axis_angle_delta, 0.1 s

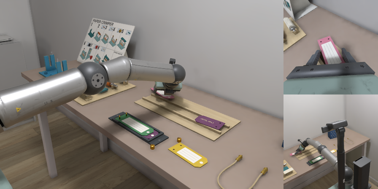R 867 86 827, 42 63 -65, 78 -62 -9, 73. Base. Camera 41 -652 1315, 62 67 -42, 73 -68 0

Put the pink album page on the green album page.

position: 0.0 0.0 -0.2; rotation: 0.16 -0.95 0.26 0.1
base: 0.0 0.0 0.0
